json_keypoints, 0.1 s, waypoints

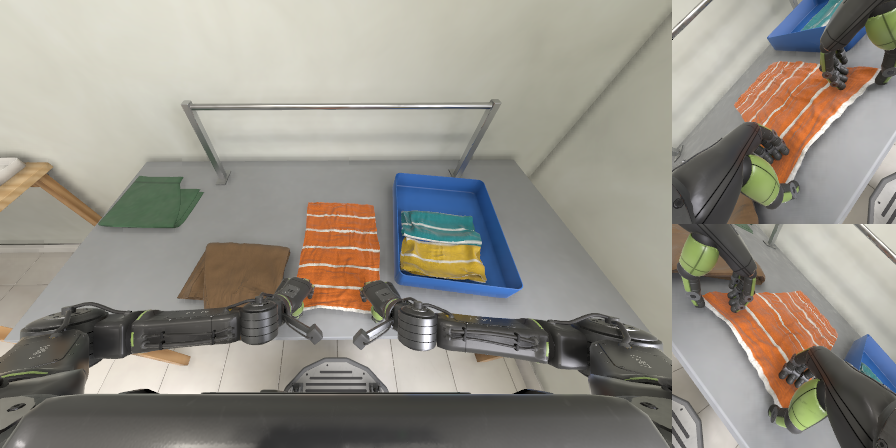R 301 -95 16, 2 2 -100, 94 34 2, 39, tips 15 20 124, 21 74 125, 4 74 125, -12 75 121, -28 77 109. L 310 89 16, 2 -1 -100, -94 34 -2, 39, tips 15 -20 124, 21 -74 125, 4 -74 125, -13 -75 122, -27 -77 109. Base. Head 0 52. Camera 97 0 653, 61 0 -79, 0 -100 0
{"right": {"points": [299.2, -96.8, 135.9, 273.2, -104.7, 15.3, 329.1, -84.4, 16.6], "thumb": [15.1, 19.7, 124.1], "index": [20.8, 74.0, 125.4], "middle": [3.8, 74.3, 125.0], "ring": [-12.3, 74.9, 121.3], "little": [-27.9, 76.8, 109.3]}, "left": {"points": [308.1, 90.3, 136.3, 282.3, 99.6, 15.7, 337.9, 79.2, 16.8], "thumb": [14.6, -20.0, 124.4], "index": [20.7, -74.0, 125.1], "middle": [3.8, -74.3, 125.4], "ring": [-12.7, -74.6, 121.6], "little": [-27.1, -76.9, 109.2]}, "base": [0.0, 0.0, 0.000], "head": [0.000, 0.908]}

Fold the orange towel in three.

{"right": {"points": [299.3, -96.7, 134.8, 273.3, -104.4, 14.1, 329.3, -84.4, 15.4], "thumb": [15.2, 19.4, 124.1], "index": [20.8, 74.4, 125.3], "ring": [-12.2, 74.9, 121.3], "little": [-27.8, 76.9, 109.2]}, "left": {"points": [306.7, 90.6, 135.3, 282.3, 99.4, 14.4, 337.8, 79.2, 16.2], "thumb": [14.7, -19.7, 124.4], "index": [20.7, -74.0, 125.0], "middle": [3.8, -74.4, 125.4], "ring": [-12.6, -74.7, 121.6], "little": [-27.0, -77.1, 109.2]}}
